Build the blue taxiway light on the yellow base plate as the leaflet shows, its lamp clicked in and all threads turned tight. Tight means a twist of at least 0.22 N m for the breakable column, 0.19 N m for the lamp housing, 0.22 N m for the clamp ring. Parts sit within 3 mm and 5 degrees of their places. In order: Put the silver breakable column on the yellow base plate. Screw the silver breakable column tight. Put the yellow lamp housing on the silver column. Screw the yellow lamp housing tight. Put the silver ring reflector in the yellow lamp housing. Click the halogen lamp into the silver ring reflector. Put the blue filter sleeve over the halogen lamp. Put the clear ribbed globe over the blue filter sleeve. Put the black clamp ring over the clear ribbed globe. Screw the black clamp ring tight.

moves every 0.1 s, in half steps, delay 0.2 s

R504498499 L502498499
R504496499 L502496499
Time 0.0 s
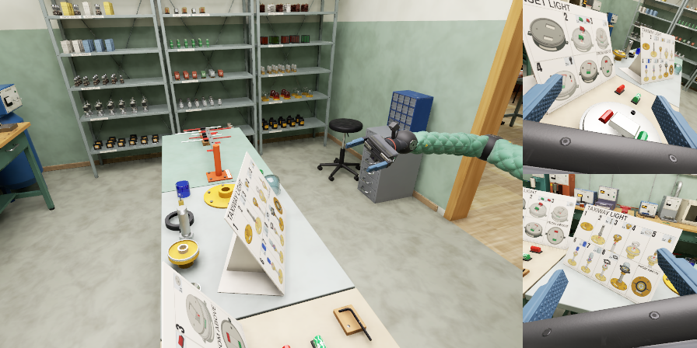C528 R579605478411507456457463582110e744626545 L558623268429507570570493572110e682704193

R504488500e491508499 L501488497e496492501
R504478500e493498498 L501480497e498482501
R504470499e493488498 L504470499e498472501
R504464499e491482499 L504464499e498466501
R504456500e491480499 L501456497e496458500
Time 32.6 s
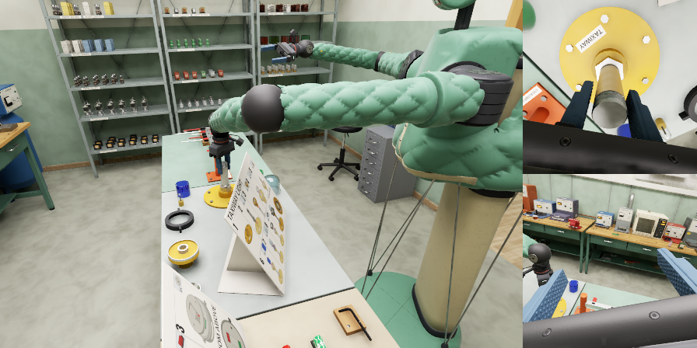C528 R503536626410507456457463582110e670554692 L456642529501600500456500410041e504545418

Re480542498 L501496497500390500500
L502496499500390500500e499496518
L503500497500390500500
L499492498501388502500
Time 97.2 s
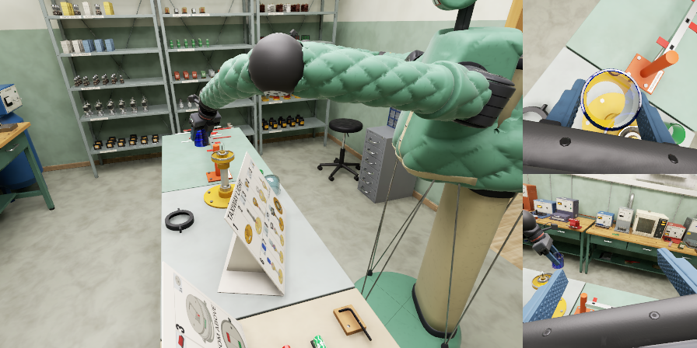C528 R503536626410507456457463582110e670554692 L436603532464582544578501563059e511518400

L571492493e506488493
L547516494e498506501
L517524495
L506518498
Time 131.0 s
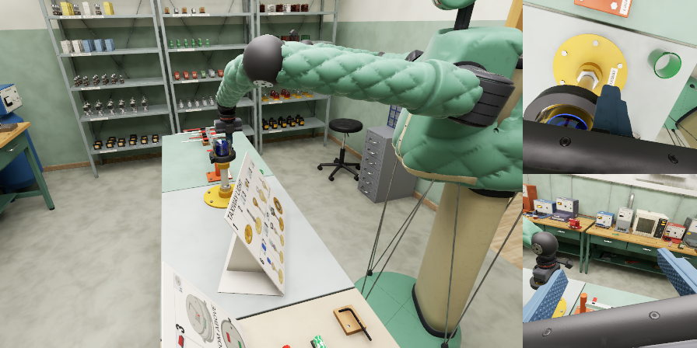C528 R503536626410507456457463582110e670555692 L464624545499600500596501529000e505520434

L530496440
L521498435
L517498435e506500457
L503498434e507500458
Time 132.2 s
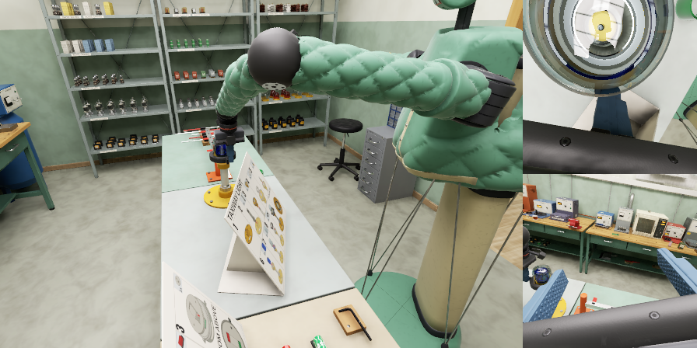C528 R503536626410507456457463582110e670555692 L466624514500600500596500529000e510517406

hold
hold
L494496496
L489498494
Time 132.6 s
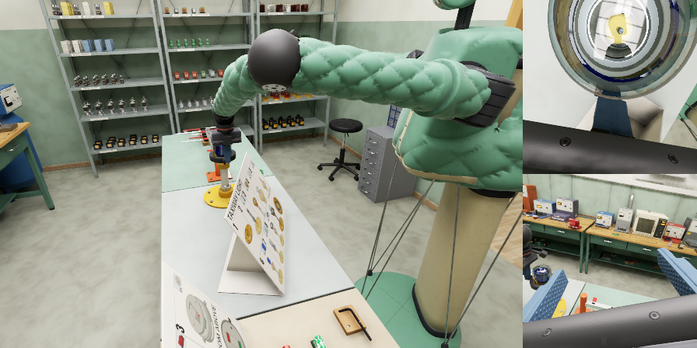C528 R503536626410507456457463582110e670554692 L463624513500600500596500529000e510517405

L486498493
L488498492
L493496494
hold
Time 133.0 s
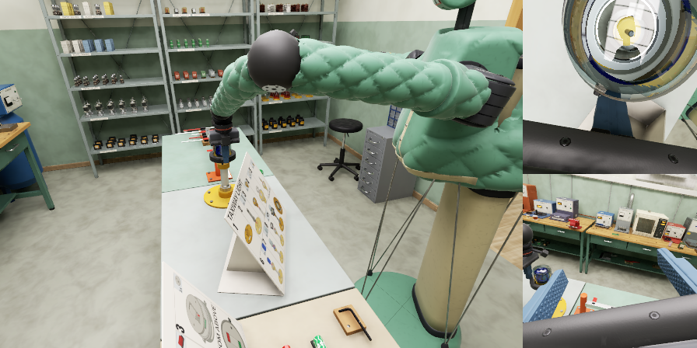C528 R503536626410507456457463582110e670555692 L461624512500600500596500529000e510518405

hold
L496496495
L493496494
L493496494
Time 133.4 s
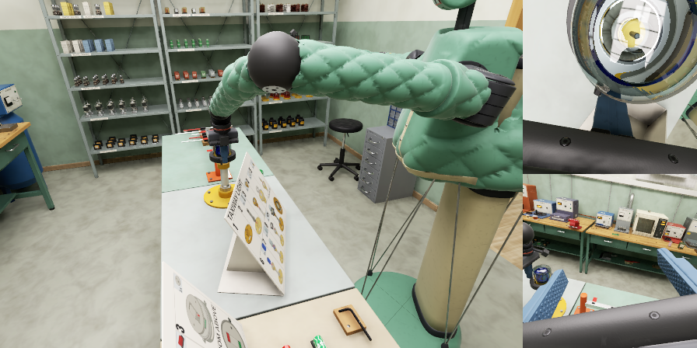C528 R504536626410507456457463582110e670555692 L461624512500600500596500529000e510518405

L493496494
L493496494
hold
hold
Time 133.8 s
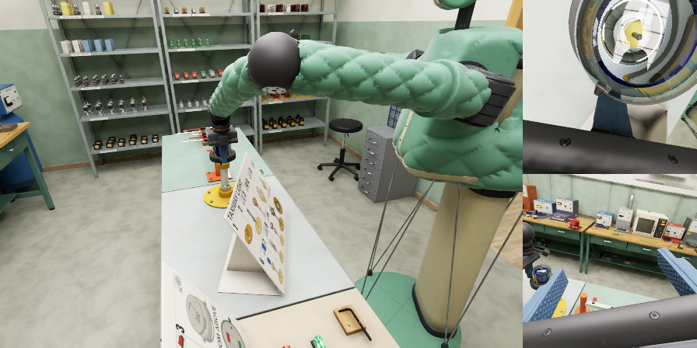C528 R504536626410507456457463582110e670555692 L460624512501600500596499528000e510519405

L501494493
L507486491
L510458492504498509500
L512426493510500520500e518456475
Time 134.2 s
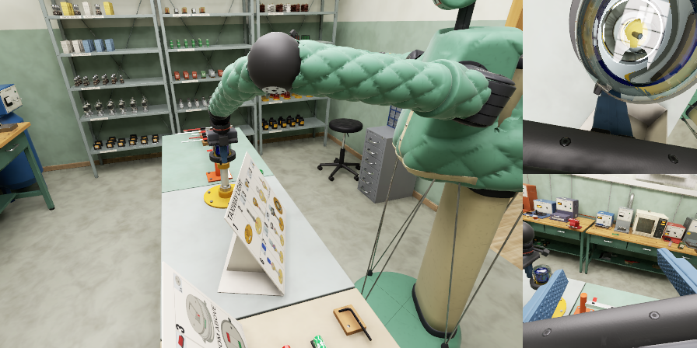C528 R503537626410507456457463582110e670555692 L460623511500600500596500529000e510518404

L519408488517500536500
L530404484522498549540
L537402481526500554540
L539404480528500553540
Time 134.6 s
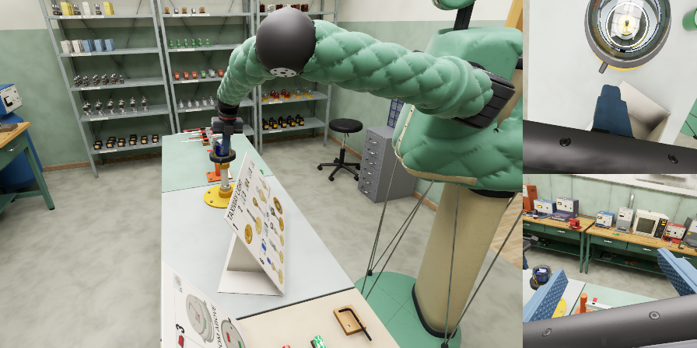C528 R503536625410507456457463582110e670554692 L463609509480598509594516530000e515509396

L541408479527500551540
L539420480524500549540
L532446483520500539540e522518448
L523472488513500527540
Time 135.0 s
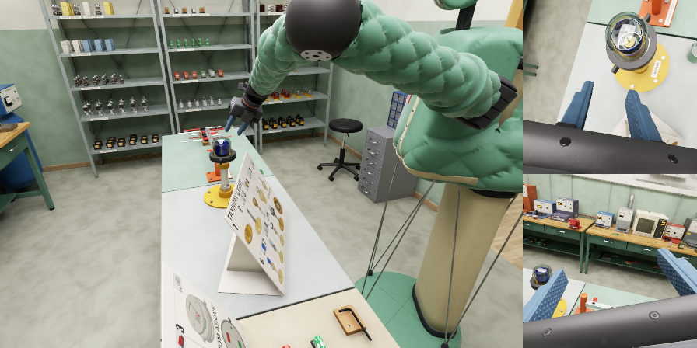C528 R504536626410507456457463582110e670555692 L472588506445579527582545536050e526500377

L512490493505500513530
hold
hold
hold
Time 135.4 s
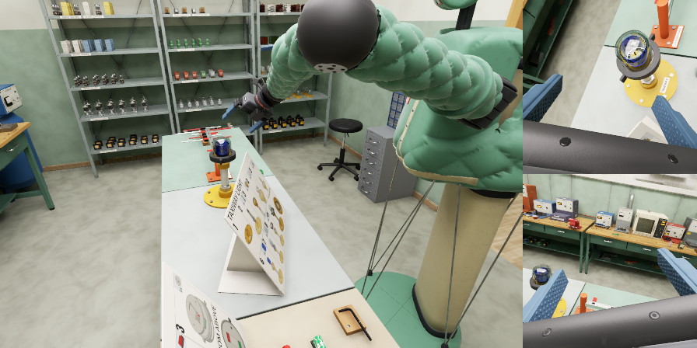C528 R503537626410507457457463582110e670556692 L476583504433566533574555540110e530503368

L503498497
hold
hold
hold
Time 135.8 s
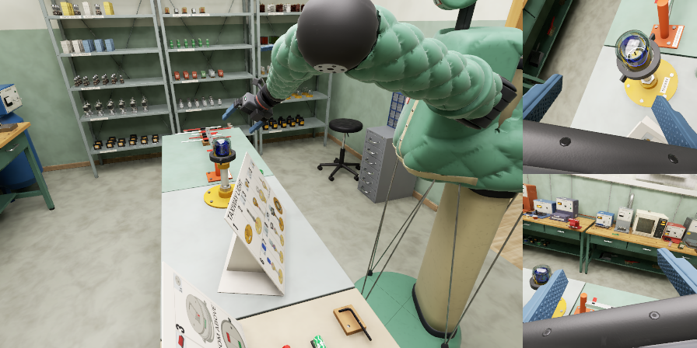C528 R503536626410507456457463582110e670555692 L476583504433566533574555540110e531503368

hold
hold
hold
hold
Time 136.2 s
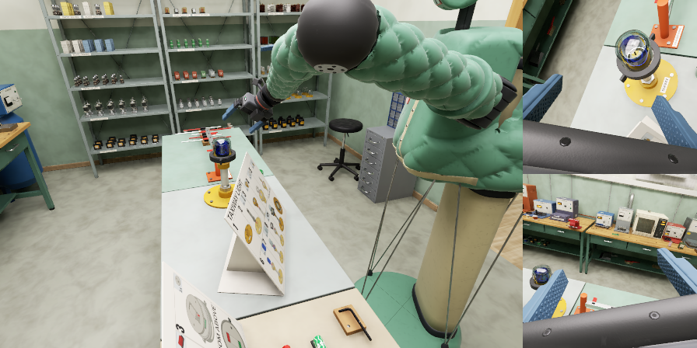C528 R503536626410507457457463582110e670555692 L476583504433566533574555540110e530503368

hold
hold
hold
hold
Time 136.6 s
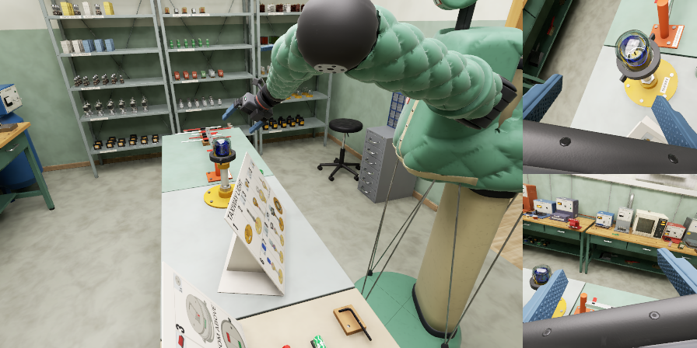C528 R503536626410507457457463582110e670555692 L476583504433566533574555540110e530503368

done
